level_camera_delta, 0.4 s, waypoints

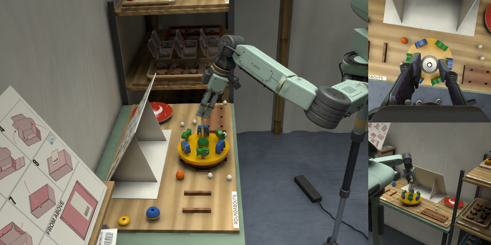R 27 691 1202, -41 91 -1, -5 -1 100, 34. Base. Camera 916, -3 53 85, 100 6 0

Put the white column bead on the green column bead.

R500559500500500500494 B500500500
